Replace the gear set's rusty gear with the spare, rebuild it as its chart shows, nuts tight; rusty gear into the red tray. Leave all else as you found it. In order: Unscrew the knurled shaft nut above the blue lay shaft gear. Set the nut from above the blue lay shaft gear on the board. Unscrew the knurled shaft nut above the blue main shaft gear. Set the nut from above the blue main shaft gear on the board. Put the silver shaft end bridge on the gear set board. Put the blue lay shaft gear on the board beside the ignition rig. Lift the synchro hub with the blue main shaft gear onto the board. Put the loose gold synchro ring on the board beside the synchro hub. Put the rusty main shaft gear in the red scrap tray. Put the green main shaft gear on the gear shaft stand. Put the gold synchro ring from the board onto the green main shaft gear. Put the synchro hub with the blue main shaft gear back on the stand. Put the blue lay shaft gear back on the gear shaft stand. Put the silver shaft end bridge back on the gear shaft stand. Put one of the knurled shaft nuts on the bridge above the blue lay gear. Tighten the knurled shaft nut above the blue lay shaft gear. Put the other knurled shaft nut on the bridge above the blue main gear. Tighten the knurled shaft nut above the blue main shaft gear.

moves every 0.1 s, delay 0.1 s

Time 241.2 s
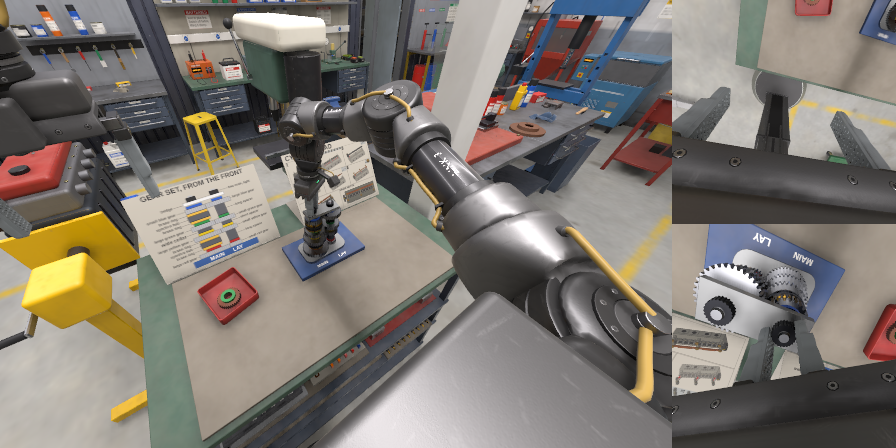C543 R482626400500600500455500411025e528541361 L432546303500600500582500558110e430468231 E465543

R500500500500552500500
R500500500500527500500e501500500
hold
hold
hold
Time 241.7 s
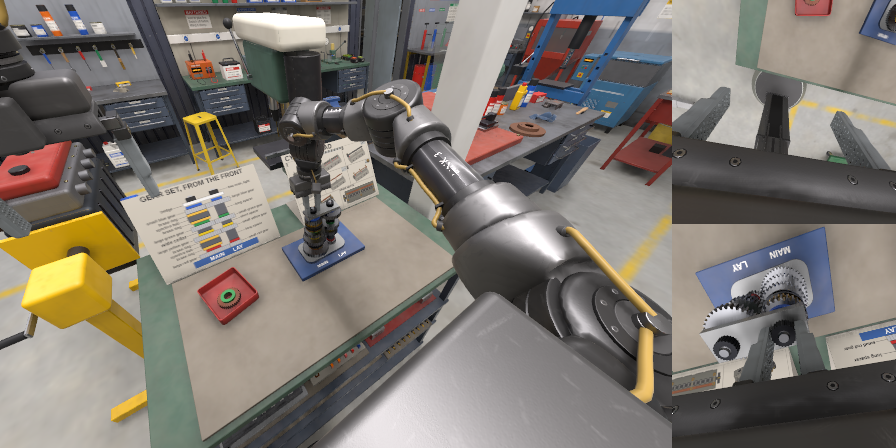C543 R482626400500600500414500450024e528540361 L432545303500600500582500558110e430468231 E465543

R500500499500502500526
hold
hold
hold
hold
R500500500500500500500
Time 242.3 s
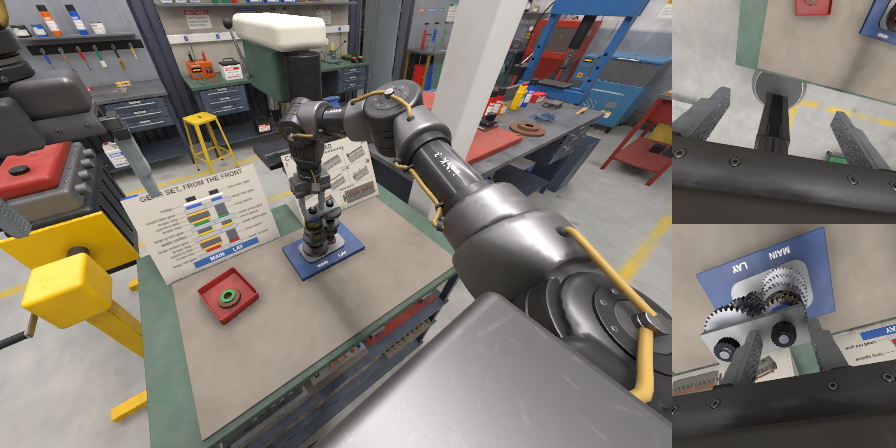C543 R482626400500600500413500451050e528541361 L432545303500600500582500558110e430468231 E465543

R500494500500500500540
R500484500500500500540
R502472498500500500535e504478497
R507463495e511469496
R519462487e528467498
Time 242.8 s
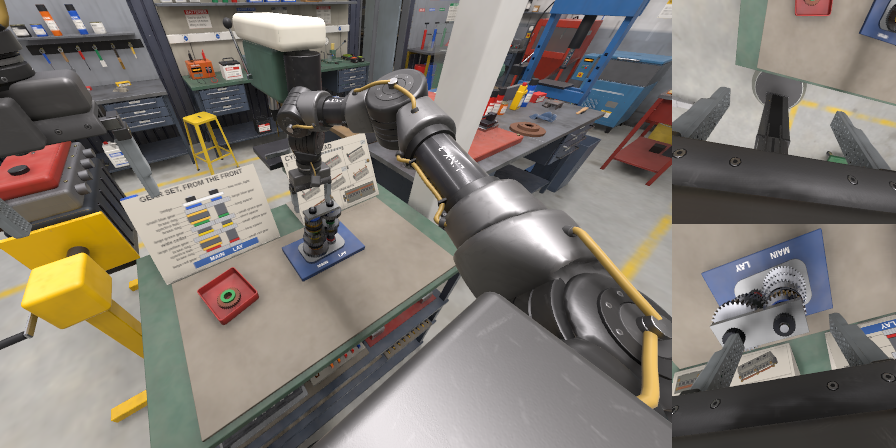C543 R483619399500600500413500451099e528537361 L432546303500600500582500558110e430468231 E465543

R533467476e548465498
R544474469e560471498
R548477467e561477495
R543480471e552480492
R531486478e536484492
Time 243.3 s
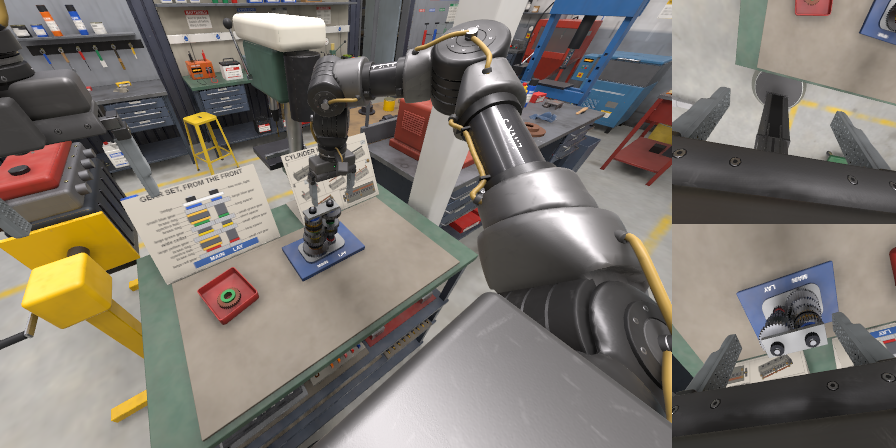C543 R501603387500600501413500451100e551521360 L432545303500600500582500558110e430468231 E465543

R517492486e520491495
Re508496498
R500499499
hold
hold
